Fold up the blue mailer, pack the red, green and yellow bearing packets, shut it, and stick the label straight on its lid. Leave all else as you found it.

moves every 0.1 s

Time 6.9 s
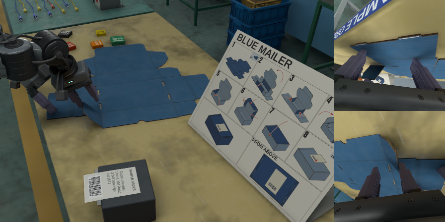C537 R447642452524592531406530484041e348585404 L421656468565572477533500594094e306575500

R536505504499501506500
R535513504498501509500
R533519503499500508500
R530522502499500506500e551465508
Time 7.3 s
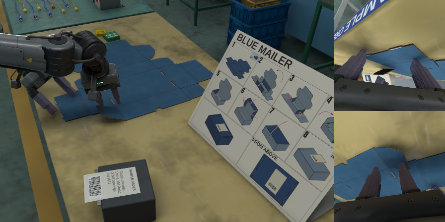C537 R462647454510595529403516483039e371573409 L421656468565572477535499594094e307575500

R520523501499500503500
R510524503
R503518500
R500506499499501500500
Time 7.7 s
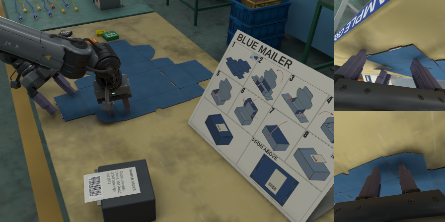C537 R466655455509596528402514483039e387560412 L421656468565573477535498594094e306576501

R493492494499501503500
R486480488499500505500
R477478485499499506500
R472482486499500506500
